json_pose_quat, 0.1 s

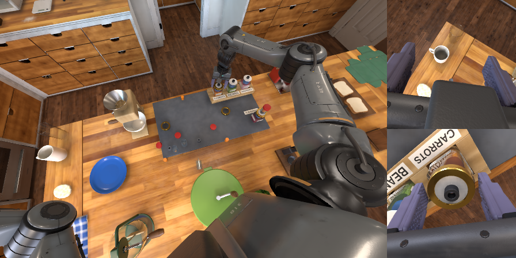R 530 -508 1029, 0 0 -100, 74 67 0, 68. L 685 472 1423, 71 0 -70, 0 -100 0, 94. Base. Head -39 69. Camera 203 -35 1687, 28 -23 -93, -63 -77 0
{"right": {"position": [0.530, -0.508, 1.029], "rotation": [0.002, 0.405, 0.914, 0.000], "gripper": 0.068}, "left": {"position": [0.685, 0.472, 1.423], "rotation": [0.001, -0.923, -0.001, -0.384], "gripper": 0.094}, "base": [0.000, 0.000, 0.000], "head": [-0.686, 1.200]}

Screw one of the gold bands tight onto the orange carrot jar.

{"right": {"position": [0.529, -0.509, 1.031], "rotation": [0.002, 0.405, 0.914, 0.001]}}
